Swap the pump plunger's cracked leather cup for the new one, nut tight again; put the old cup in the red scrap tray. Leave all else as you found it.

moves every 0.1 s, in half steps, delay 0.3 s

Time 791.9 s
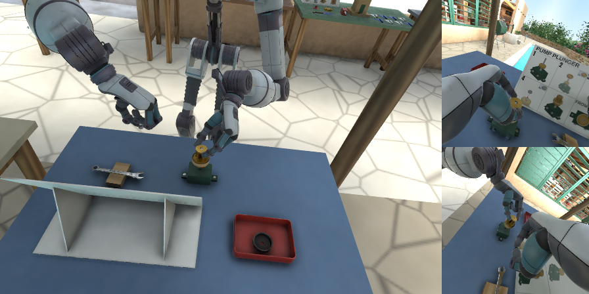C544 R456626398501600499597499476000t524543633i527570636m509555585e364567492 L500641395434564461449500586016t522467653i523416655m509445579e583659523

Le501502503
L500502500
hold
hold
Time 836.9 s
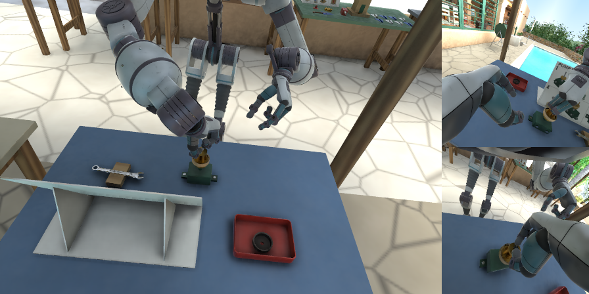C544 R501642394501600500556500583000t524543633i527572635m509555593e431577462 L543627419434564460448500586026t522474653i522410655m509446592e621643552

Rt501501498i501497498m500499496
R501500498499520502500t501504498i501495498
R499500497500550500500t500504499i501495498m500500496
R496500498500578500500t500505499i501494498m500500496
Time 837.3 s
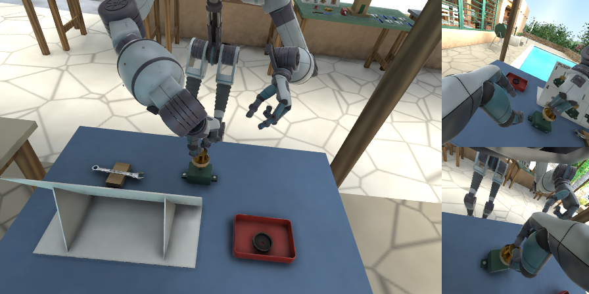C544 R501642394500600500555500583000t525543632i527572635m509554591e432576462 L543627419434564460448500586026t522474653i522410655m509446592e621643552

R496500498499596497500t500506498i501494497m500500496e377528536
R496502498499602497500i501493497m500500496
R496500498499598497500t501507497m500500496e384502541
R498500499500592496500t501506497m500500496e399486537
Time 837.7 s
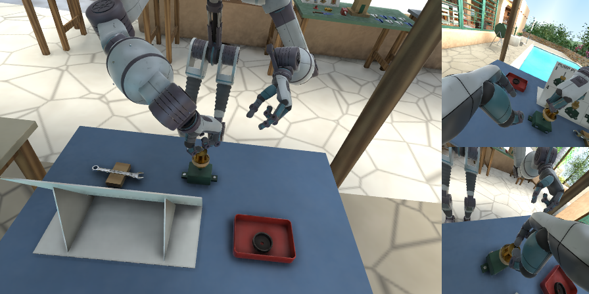C544 R501642394498600500592502539000t524544633i527571635m509554586e415580466 L543627419434564460448500586026t522474653i522410655m509446592e621643552

R497500501498582495500m500500496
R497500501498572495500
R499500502497568497500m500501498
R499500502499568497500t501506498i501494497m500502498e465502520
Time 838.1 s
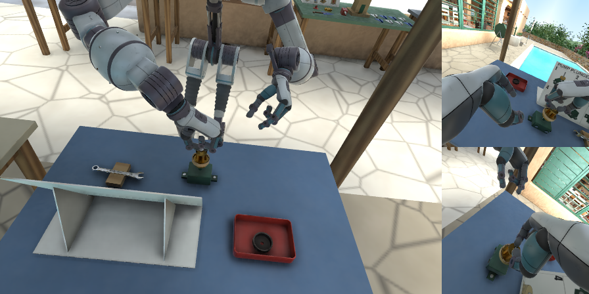C544 R501642394498600501599502483000t524543633i528571636m509554581e395578473 L543627419434564460448500586026t522474653i522410655m509446592e621643552

R499500502499568497500
R499500502498570499500t501505498
R501500503498572499500
R502500501498576499500
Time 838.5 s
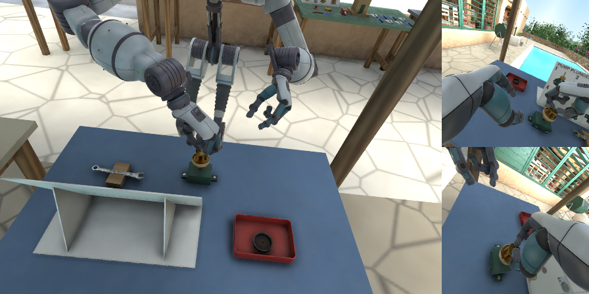C544 R501642394500600501579501439000t524544633i528571636m509556578e388577477 L543627419434564460448500586026t522474653i522410655m509446592e621643552

R502500501498580499500
R502500501499588502500i501495497
R504500502499598502500t501504498e564534478
R504500502499606502500
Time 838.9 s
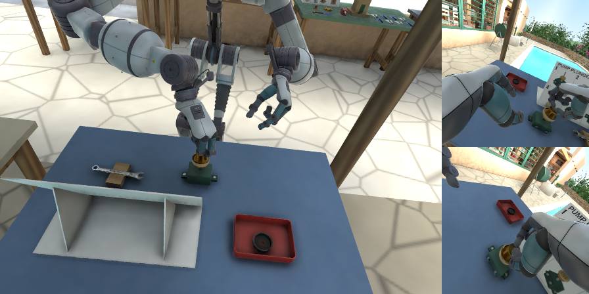C544 R500642394500600501536501407000t524544633i528571636m509556578e390581477 L543627419434564460448500586026t522474653i522410655m509446592e621643552

R504500502499606502500i500496498e598530471
R504500502498586504500t501502499i500499499
R504500502498560504500t501500500i500501500
R504500502t500499500
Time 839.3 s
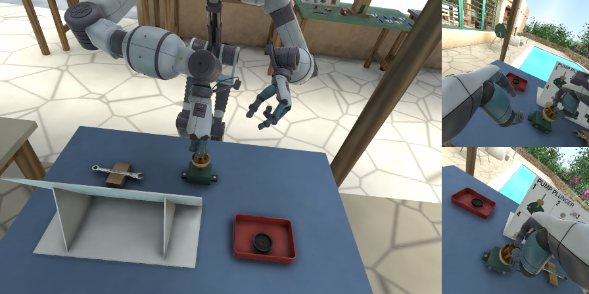C544 R500642394502600501465502406000t524543633i528571635m509556578e405588473 L543627419434564460448500586026t522474653i522410655m509446592e621643552

R504498502500500504500i500501500
R499498502501468503500t500498500i500501500e471480502
R499498502499444502500t500497500i500503500
R496498500500420500500t500495500i499506500m500499504
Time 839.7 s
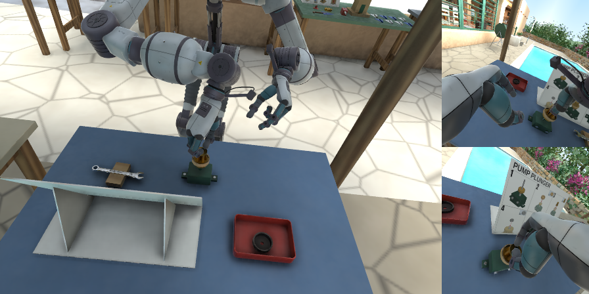C544 R501642394501600500443500418001t524543633i528572636m509556578e413590471 L543627419434564460448500586026t522474653i522410655m509446592e621643552

R498500499501400498500t500497500m500499507e407472527
R496498498501394498500i499503500m500500507
R498498499502396496500m500500507e425456522
R499500497500406496500m500500507e446450514
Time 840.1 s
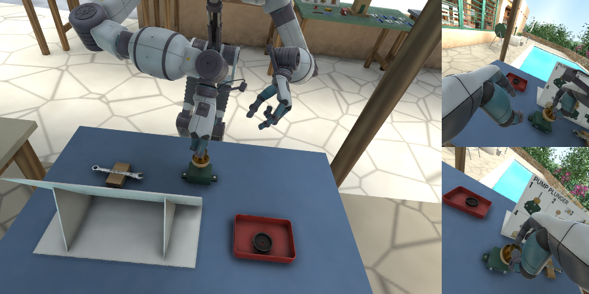C544 R501642395498600500494500400007t524539633i527578636m509555582e399585474 L543627419434564460448500586026t522474653i522410655m509446592e621643552

R499498497500420496500m500499506
R500500500502428496500m500499504
R501502498502430496500
R500500496502432496500
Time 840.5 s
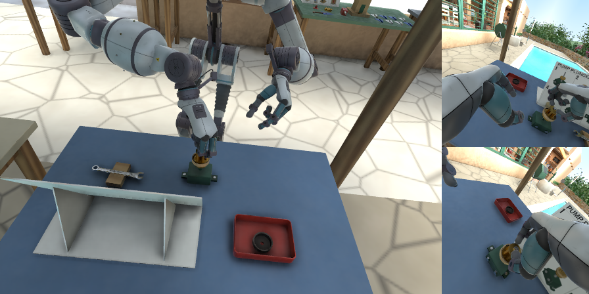C544 R500642395498600499557501418008t524538633i526578636m509555591e388576477 L543627419434564460448500586026t522474653i522410655m509446592e621643552

R499500497502434496500
R500500500503434497500t500502500i500497500
R503500499503434499500t500505500i500494500
R504500500503440499500
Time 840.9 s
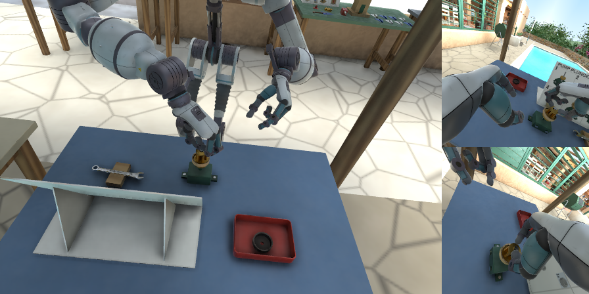C544 R500642394499600499589501455007t524538633i526578636m509554592e389575476 L543627419434564460448500586026t522474653i522410655m509446592e621643552

R504500500503462499500i501495500e532506486
Rt500503500
Rt500498500i500499499
R499500502500500500500t500501499i500497498m500500499
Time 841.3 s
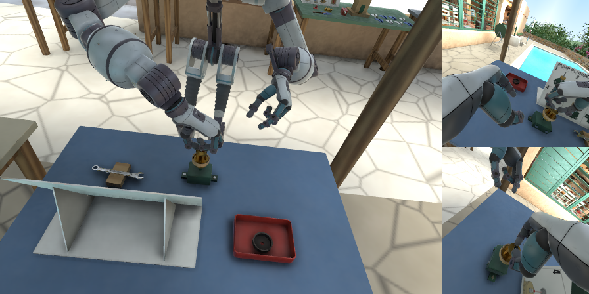C544 R501642394500600500600500493000t524543633i527572636m509554592e396579473 L543627419434564460448500586026t522474653i522410655m509446592e621643552

Rt501503498i501495497m500500496
Ri501494498
R499500497t500505498i501494497m500500496
Rt500506498i501493497m500500496
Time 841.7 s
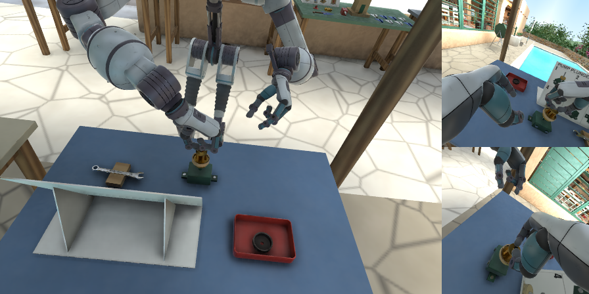C544 R501642394500600500600500494000t524543633i527571635m509554591e397578473 L543627419434564460448500586026t522474653i522410655m509446592e621643552

Rm500500496
R498502499500508500500t500507497i501492496m500500496
R498502499500522500500i502491496m500500496
R496502498500538500500t501508496m500501497
